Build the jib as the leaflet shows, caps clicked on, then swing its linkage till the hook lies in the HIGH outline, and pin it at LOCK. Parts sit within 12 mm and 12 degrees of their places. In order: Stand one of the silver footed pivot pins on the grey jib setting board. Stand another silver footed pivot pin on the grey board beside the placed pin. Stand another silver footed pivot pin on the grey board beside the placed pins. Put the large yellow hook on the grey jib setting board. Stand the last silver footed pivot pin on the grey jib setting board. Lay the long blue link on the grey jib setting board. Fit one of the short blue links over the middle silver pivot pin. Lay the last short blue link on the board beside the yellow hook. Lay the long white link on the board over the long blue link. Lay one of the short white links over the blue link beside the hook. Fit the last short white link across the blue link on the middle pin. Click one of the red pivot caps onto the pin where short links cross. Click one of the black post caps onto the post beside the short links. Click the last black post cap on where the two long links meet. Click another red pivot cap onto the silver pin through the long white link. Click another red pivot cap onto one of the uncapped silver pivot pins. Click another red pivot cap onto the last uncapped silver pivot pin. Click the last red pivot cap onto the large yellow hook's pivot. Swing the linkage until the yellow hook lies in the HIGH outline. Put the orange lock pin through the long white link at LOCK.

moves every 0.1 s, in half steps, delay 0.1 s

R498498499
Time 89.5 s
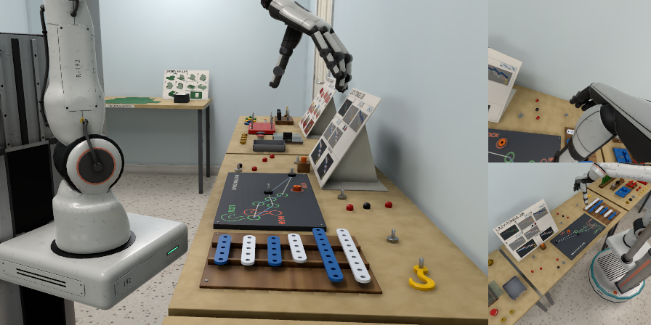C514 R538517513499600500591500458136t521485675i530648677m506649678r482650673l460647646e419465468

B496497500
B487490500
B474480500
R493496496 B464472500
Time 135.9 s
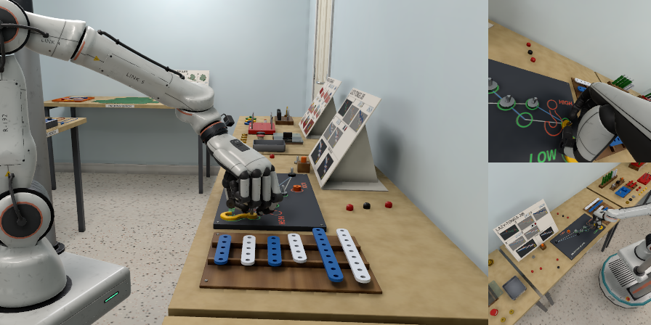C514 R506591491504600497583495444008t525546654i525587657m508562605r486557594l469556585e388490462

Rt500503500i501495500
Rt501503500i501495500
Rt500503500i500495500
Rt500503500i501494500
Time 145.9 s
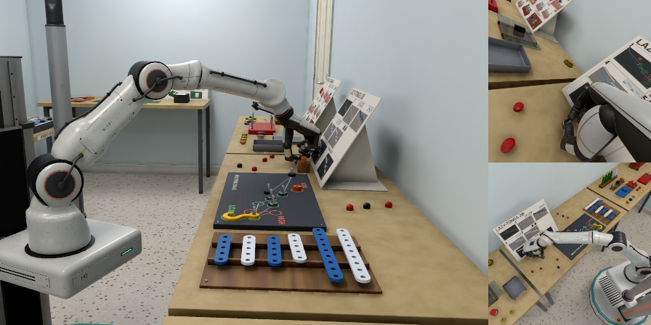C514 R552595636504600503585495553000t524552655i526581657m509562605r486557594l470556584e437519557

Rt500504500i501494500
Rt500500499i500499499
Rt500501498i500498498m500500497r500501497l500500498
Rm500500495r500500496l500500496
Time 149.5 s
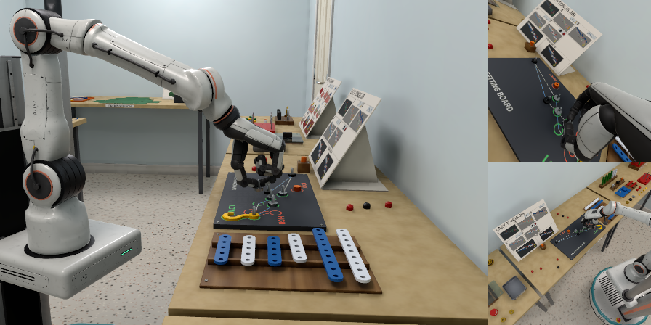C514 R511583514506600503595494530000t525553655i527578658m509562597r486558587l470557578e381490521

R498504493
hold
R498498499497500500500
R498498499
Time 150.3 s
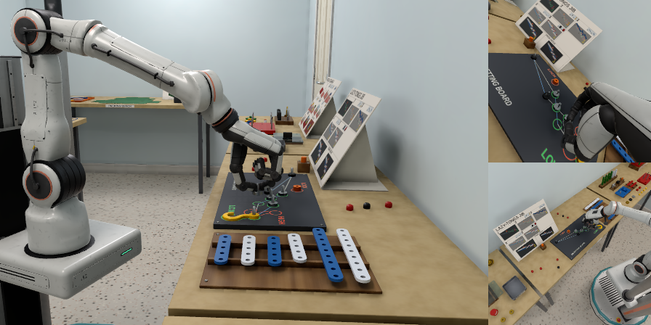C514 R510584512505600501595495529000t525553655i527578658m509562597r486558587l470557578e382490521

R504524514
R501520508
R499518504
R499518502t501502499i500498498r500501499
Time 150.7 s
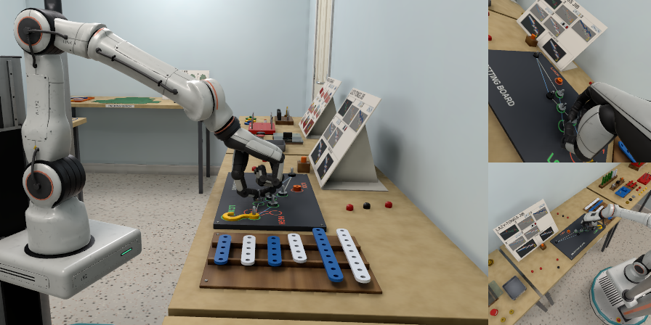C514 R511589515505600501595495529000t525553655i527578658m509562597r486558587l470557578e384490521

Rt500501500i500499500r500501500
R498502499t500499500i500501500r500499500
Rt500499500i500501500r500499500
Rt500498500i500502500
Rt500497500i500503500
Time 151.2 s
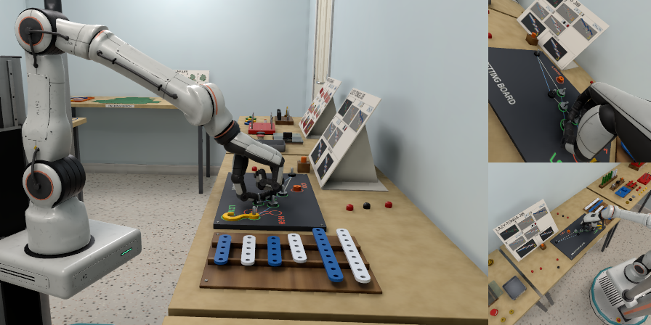C514 R511591515505600501595495529000t525552655i527579658m509562597r486557587l470557578e384490521

Rt500494500i499507500m500500501r500500501l500500501
Rt500494499i498510499m500500503r500500503l500499502
Rt500496499i498507499m500500506r499501505l500498504
Ri499502499m500500506l501498504
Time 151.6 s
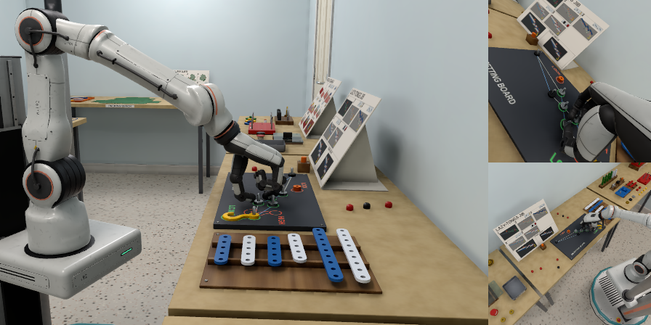C514 R511592515505600501595495529008t525546655i525588657m509562599r486557588l470556579e384490521

Rm500500503r500500503l500500502
Ri500498500m500500503r500500502l500500502
Rt500501500r500499502l500500502
hold
Rr500500501
R498496499
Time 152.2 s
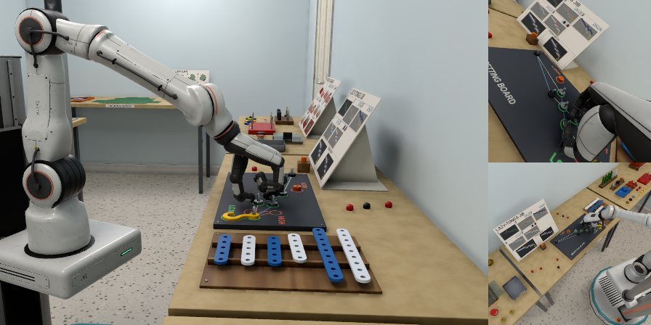C514 R511592515505600501595495529008t524546654i525588657m509561605r486557594l469555584e384490521

R498482499
R498462499
R498442499
R498430499
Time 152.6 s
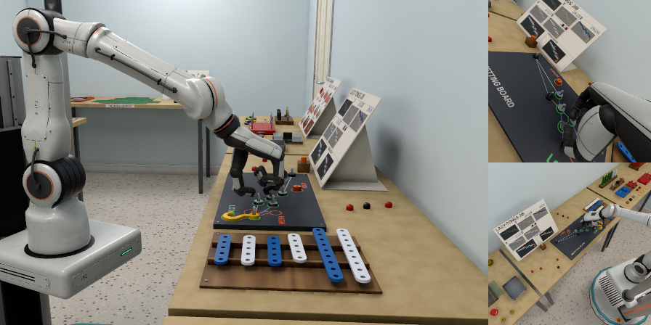C514 R511586515505600501595495529008t525546654i525588657m509561605r486557594l469555584e383490521

R500434500
R499448502
R497472500
hold
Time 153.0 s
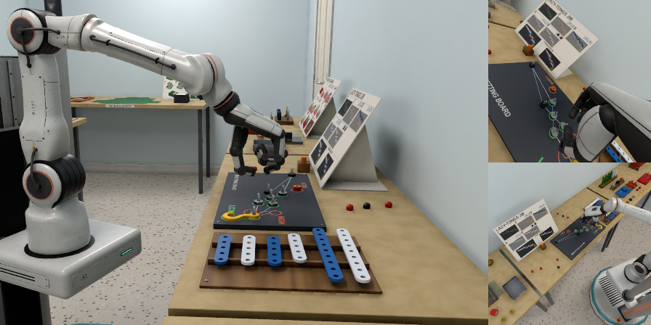C514 R511574515505600501595494529008t524546654i525588657m509561605r486557594l469555584e379490522

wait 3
R498498499
Rt500499502i500502503m500500502
Rt500489512i498514514m499502517
Rt499468521i499534521m498514544
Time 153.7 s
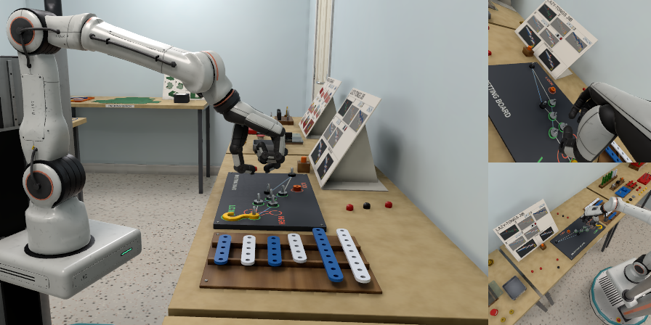C514 R511574515505600501595495529009t524545656i525590659m509561606r486557594l469555584e379490522

Rt501449519i503550516m495560566
Rt500452509i509543506m497576553
Rt497469500i505523499m501564526
Ri506508499m504536504
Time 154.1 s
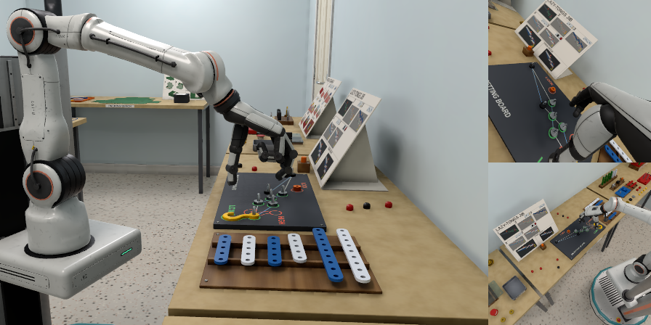C514 R511574515505600501595495529108t525497678i527640679m505612674r486557594l469555584e379490522

Ri504503499m504516500
hold
hold
Ri500501500
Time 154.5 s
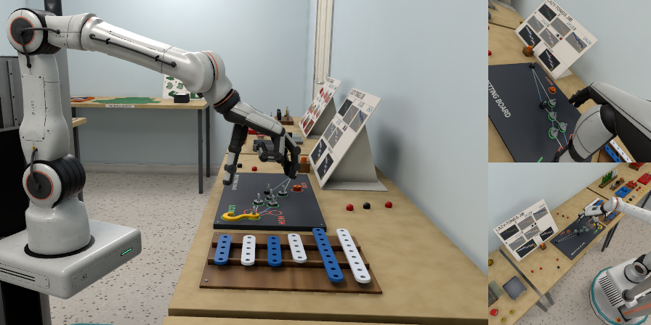C514 R511574515505600501595495529136t521485675i534648677m509649678r486557594l469555584e379490522

R501500496t500508501i500493501m500497499
R506500481500502500500t500513501i500486501m500491499
R511502465500504500500t500515501i500486501m500488500
R514504459500506500500t500513500i500489500m500487501
R515504458500506500500t500513500i500488500m500487501
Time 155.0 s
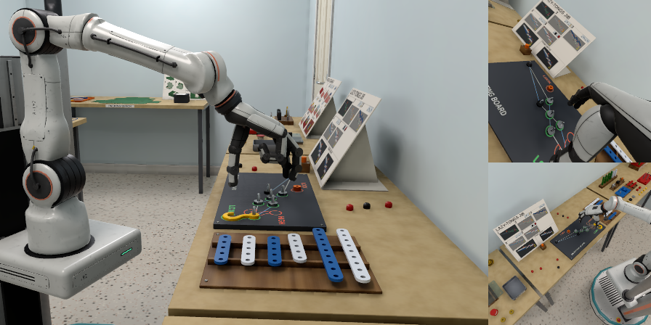C514 R513574511505600501596495528120t522497677i534636678m509641677r486557594l469555584e381490522

R515502458500506500500t500514500i500489500m500488500
R515502458500506500500t500514500i500489500m500488500
R513504456500506500500t500512500i500488500m500488500
R512504458498504499500t500510500i500488500m500488500
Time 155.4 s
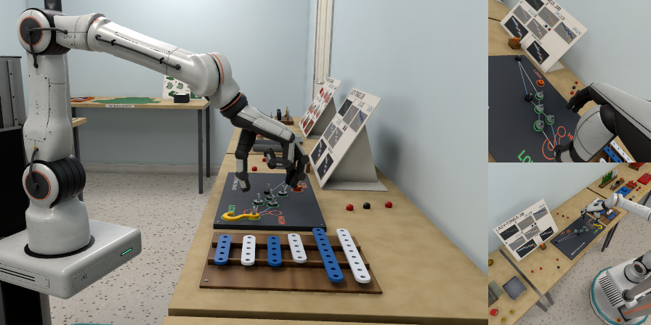C514 R516575503505600502597495524093t522511677i534624678m509627678r486557594l469555584e386490520

R513502456498506499500t500509500i500488500m500488500
R513504456498506499500t500508500i500488500m500488500
R515504458498506499500t500508500i500488500m500488500
R514504459500506500500t500509500i500487500m500487500
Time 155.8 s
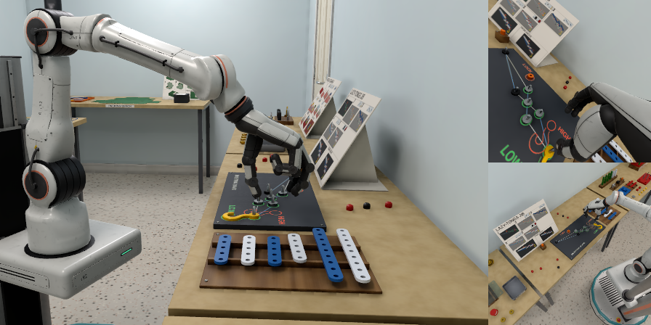C514 R519576494505600501598495520065t522524677i534609678m509612678r486557594l469555584e391491518

R514502459500506500500t500509500i500488500m500487500
R512502458498504499500t500510500i500494500m500488500
R513502456498506499500t500509500i500496500m500494500
R513504456498506499500t500500499i500497499m500498499
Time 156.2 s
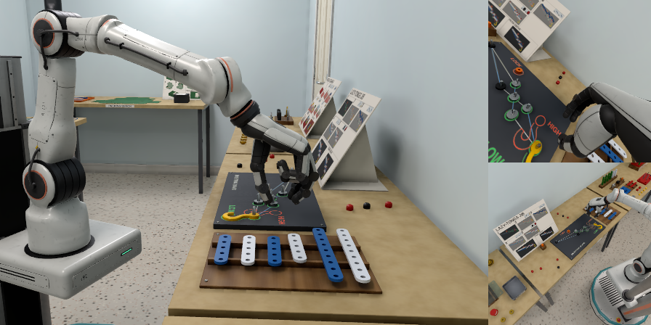C514 R522577484504600501599495516036t522536677i534592678m509594678r486557594l469555584e396491515

R514504459498506499500t500501499i500496499m500498499r500500497l501501497
R514502459498506499500t500499500i500499500m500499500r499500500l501500500
R515502458500506500500t500504500i500499500m500498500r500500499l501500499
R513504456t500504500r500501497l500500498
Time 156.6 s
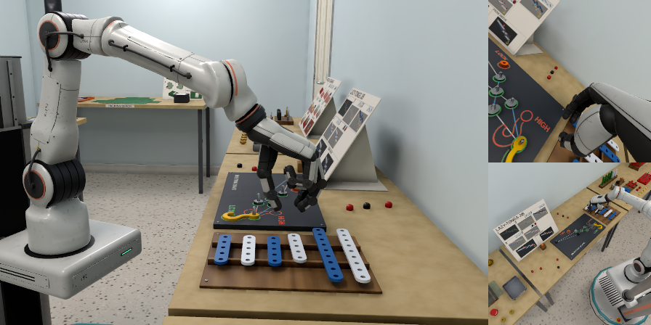C514 R525578475505600501599495512030t521539676i534589677m509590677r486557592l470556583e401493512

R512504458498504499500r500500496
R512502461498506499500t500499500i500501500m500501500r500500502l500500502
R514502459498506499500t500502500i500499500m500499500r500500502l501500502
R515502458498506499500t500500501i500501500m500501500r500500503l501500503
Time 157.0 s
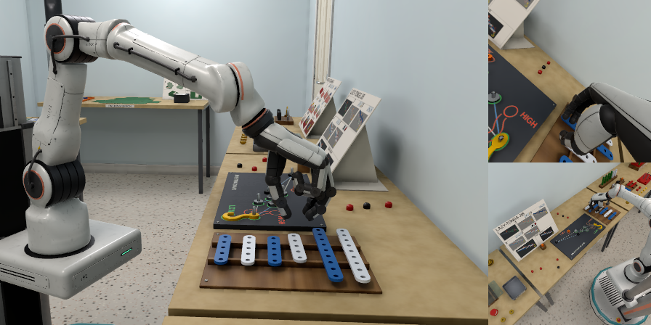C514 R529579465504600501600496508025t522542676i534589678m509589678r486557590l469556582e406494508

R514502459500506500500r500500501
R512502458500506500500l500500501
R512502458498506499500
R514502459498506499500
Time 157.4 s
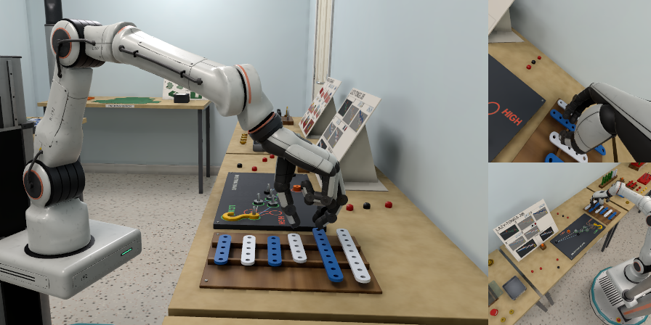C514 R532580457504600501600496504026t522542677i534590678m509590678r486557593l470556584e411497503

R514502459498506499500
R514504459498506499500
R512504461
R510502467498504499500
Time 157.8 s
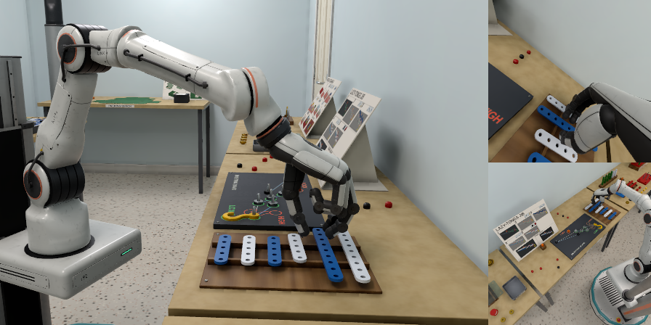C514 R536581446504600500600496499026t522542677i534590678m509590678r486557593l470555585e416500499

R506500481
hold
hold
hold
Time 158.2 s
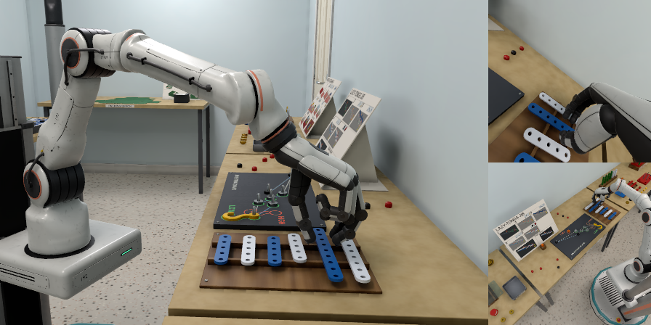C514 R537582442504600500600496498026t522542677i534590678m509590678r486557593l470555585e418501496

hold
hold
R497498503
hold
hold
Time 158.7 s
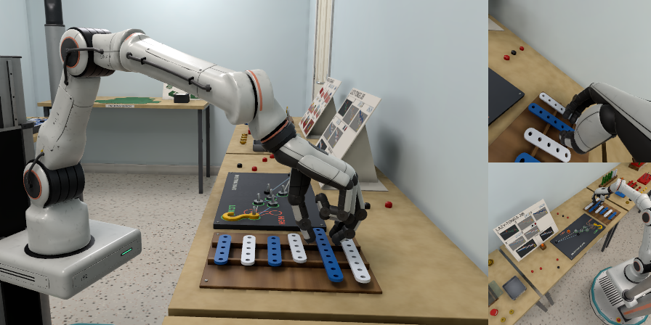C514 R537582442505600500600495498026t522542677i534590678m509590678r486557593l470555585e418501497

R497498500
hold
R498500499
R504512498
R510524498
R508526499
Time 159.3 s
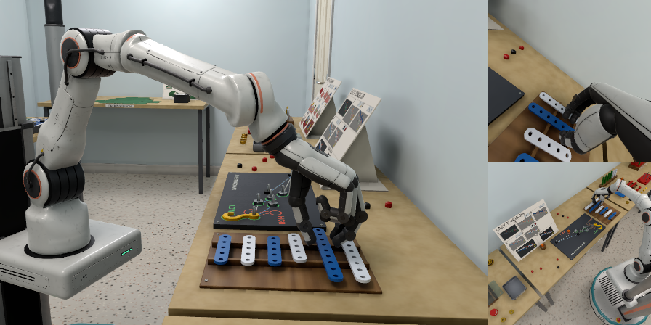C514 R538584442504600500600496498026t522542677i534590678m509590678r486557593l470555585e418501496

R504520498
R500518500
R499518502
hold
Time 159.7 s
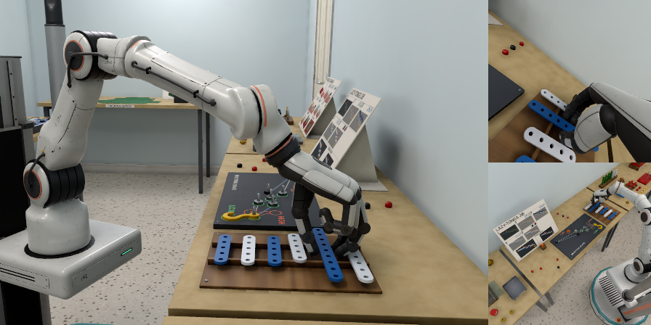C514 R539589442504600500600496498026t522542677i534590678m509590678r486557593l470555585e420503495

Rt500502499i500501500
Rt500506499i500496500m500496500
Rt500506500
Rt500504500m500496500
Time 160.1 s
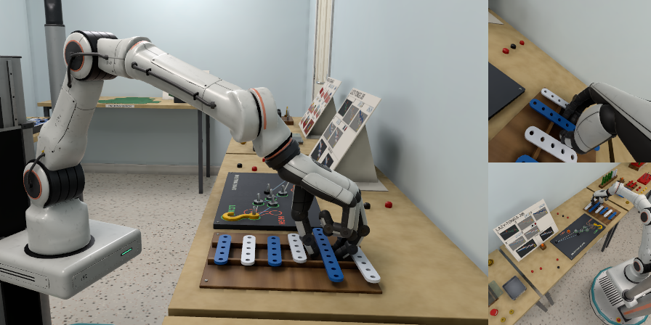C514 R539589442504600500600496498022t521545676i534589678m509589678r486557593l470555585e420503495

Rt500501500i499500500m500500499
Rt500506498i499498499m500498499r500500498l501500498
Rt501511497i499496499m499496498r500500496l501501496
Rt501512496i499495498m499495498r500500496
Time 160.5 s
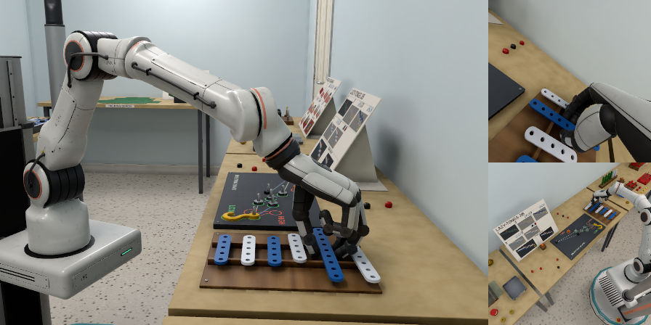C514 R539589442504600500600496498021t521546677i533588678m509588678r486557592l470556584e420503495

Rt501512497i499494499m500494498r500500496l501501496
Rr500500496l501501497
Rm500494498r500501496l501501497
Rr500501496l500501497
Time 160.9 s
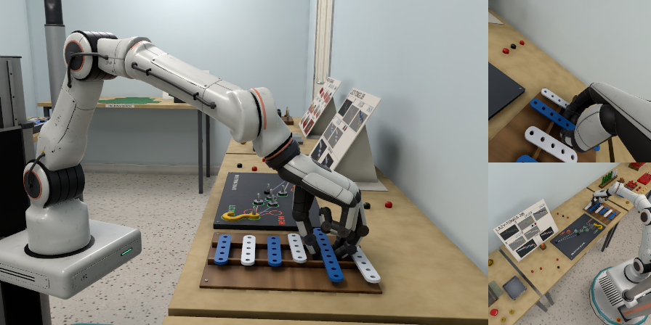C514 R539589442504600500600496498019t521547676i533587678m509587678r486557587l470557579e420503495

R497486500
R497464500r499501496l500501497
R497448516500502500500
R495450543500506500500r500501496l500501497
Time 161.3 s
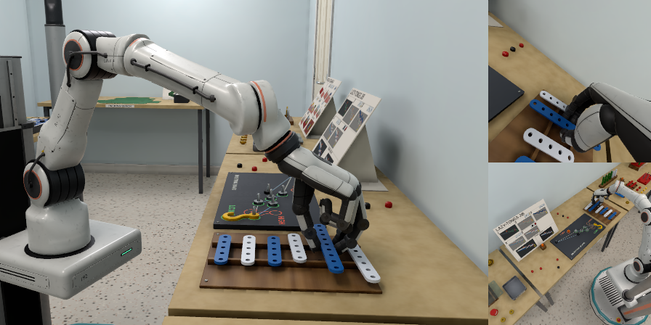C514 R539585442505600500600495497019t521547676i533587678m509587678r486558583l470558575e420502496

R493468573500508500500
R492484596500508500500i500494498r500502498l500501498
R490496607499510502500
R491498610499510502500
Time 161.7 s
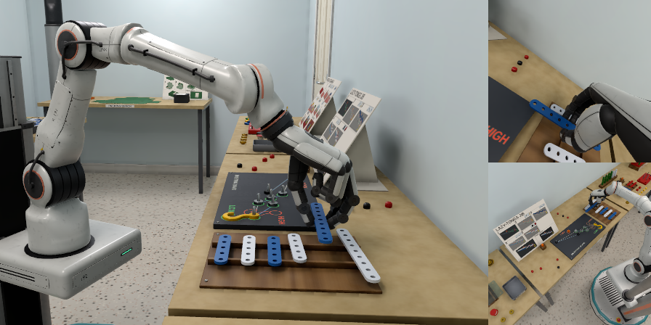C514 R538579459505600500600495491019t521547676i534587678m509587678r486560580l469559572e413497504

R489498609500510500500
R489498606500510500500
R489498609502510501500
R491498610502510501500
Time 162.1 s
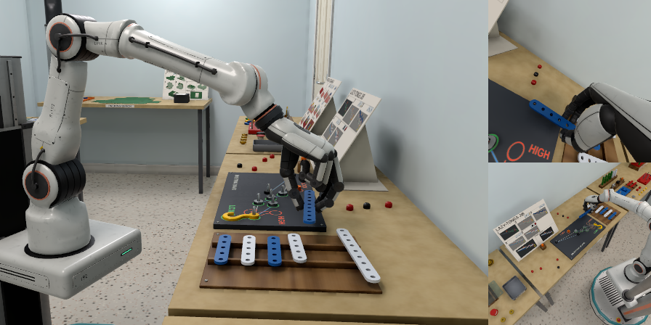C514 R536579479505600498599495484019t521546676i534587678m509587678r486560580l469560572e405493514

R489498609502510501500
R489496609503510500500
R489498609503510500500
R490498607502510501500
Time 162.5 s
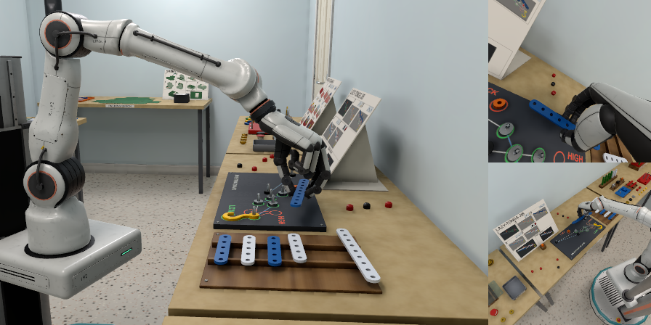C514 R535579506505600499597495475019t521546676i534587678m509587678r486560580l469560572e399492519

R490498607502510501500
R491498610502512501500
R490500607502512501500
R490500607501510498500
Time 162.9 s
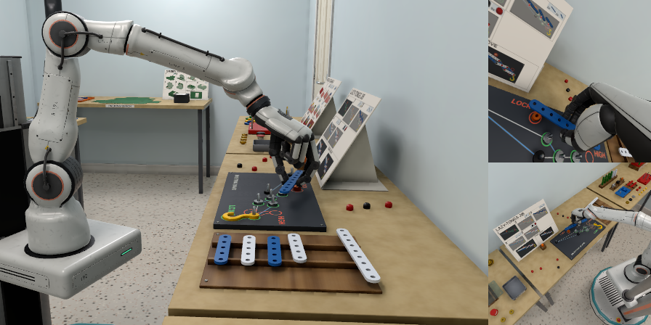C514 R533579527504600498595496468019t521546676i534587678m509587678r486560580l469560572e397491523

R490498604503508500500
R489500603502508501500
R491500584502508501500
R491500566502506501500
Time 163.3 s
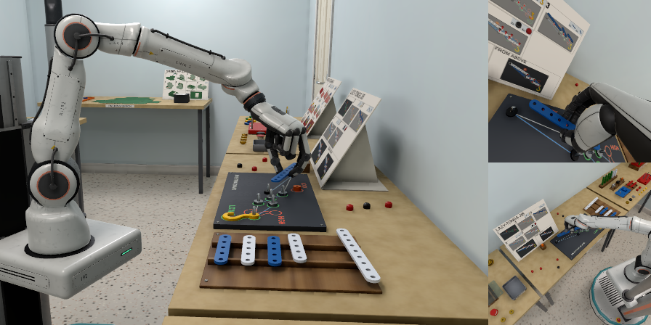C514 R531579553505600498592495460019t521546676i534587678m509587678r486560580l469560572e401492528

R496498539502504501500
R497498516
hold
hold
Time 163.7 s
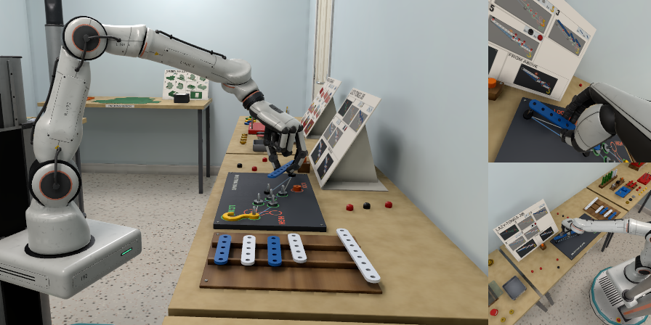C514 R531579560504600497590495457019t521546676i534587678m509587678r486560580l469560572e403493531

hold
hold
hold
R498498496
hold
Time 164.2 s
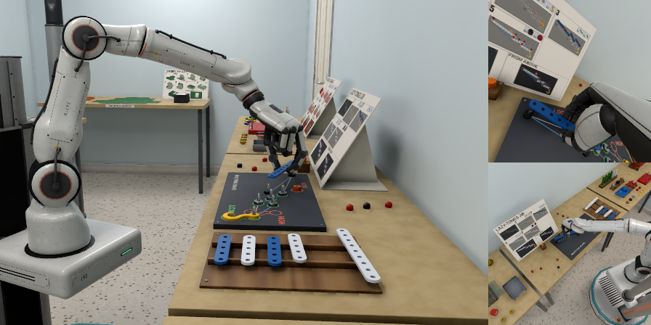C514 R531579560504600498590496458019t521546676i534587678m509587678r486560580l469560572e403493531

hold
R497500500
R492508501
R487518502501500498500
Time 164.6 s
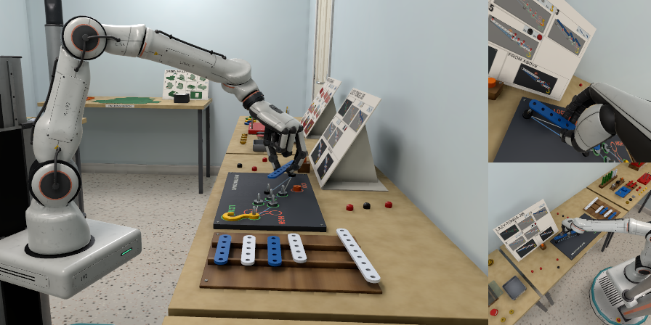C514 R531580560504600498590496458019t521546676i534587678m509587678r486560580l469560572e403493530

R489518501
R493512499
R497508500
R498510499
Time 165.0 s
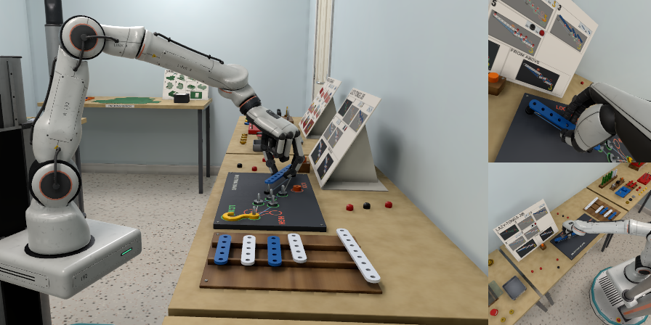C514 R529583560505600499590495457019t521546676i534587678m509587678r486560580l469560572e402493530

R498512499
R497514497
R498518499
R498516499t501509497i499496498m500497499
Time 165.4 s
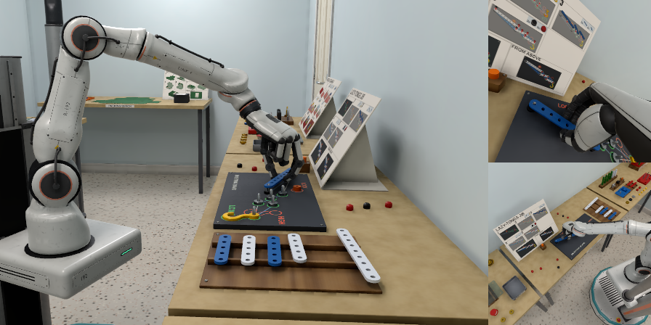C514 R529587560504600499590495457019t521546677i534587678m509587677r486560580l469560572e403493531

R498508499t500503500i500499500m500499500
Rt500499500i500501500m500501500
Rt500498500i500501500m500501500
Rt500498500i500502500m500502500
Rt500497500i500502500m500502500
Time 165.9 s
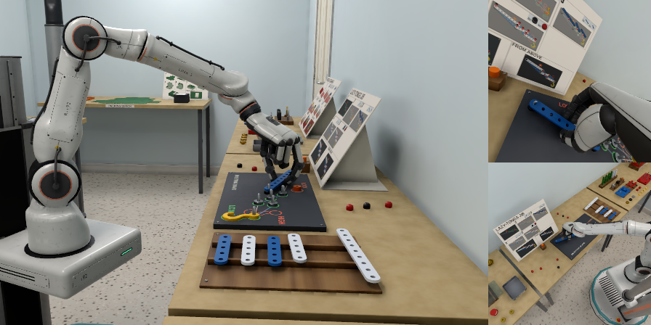C514 R529588560504600499590496458022t521545676i534588678m509589678r486560580l469560572e403493531

Rt500496500i500503500m500503500
Ri500502500m500501500
Rt500495501
hold
Rt500495501
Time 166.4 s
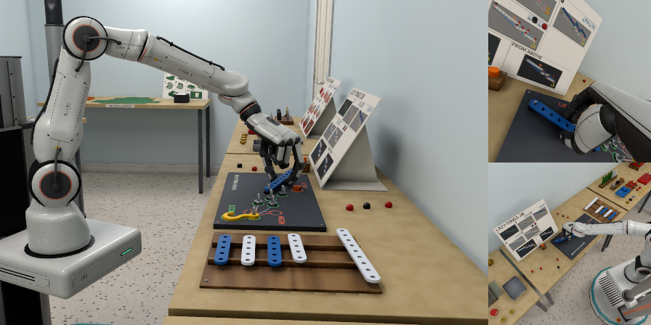C514 R529588560504600499590495458026t521544676i534591678m509591678r486560580l469560572e404493531

hold
Rt500495501
R496500499
R496484499
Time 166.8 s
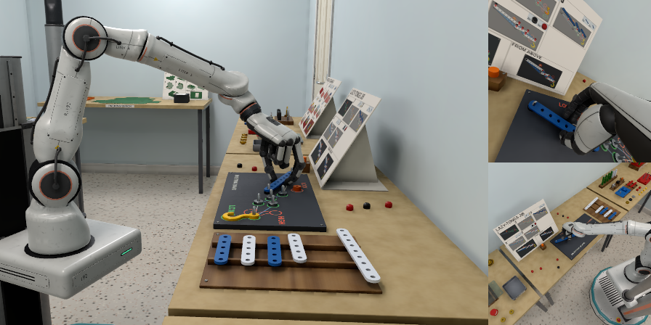C514 R529588560504600499590495458027t521543676i534591678m509591678r486560580l469560572e404493531

R496468502t500495501r501500500l499500500
R496464515t501500500r500499502l500498503
R494474529t500502500m500501500r500499505l500498504
R492486543t500503500r499498505l502497508
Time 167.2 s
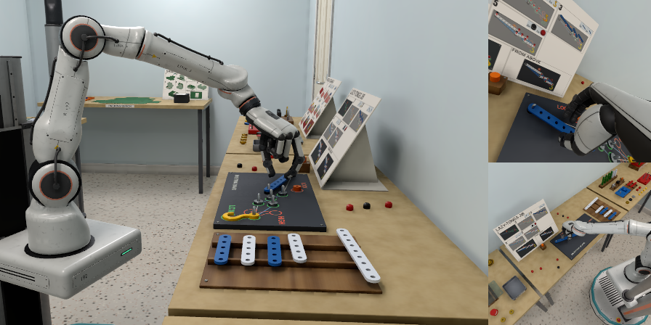C514 R528583562505600499590495457031t521538677i534591678m509591678r487560580l468559573e402493530

R491496548r500498509l501499504
R490508536l502497505
R495514522r500499506l501498504
R498518509
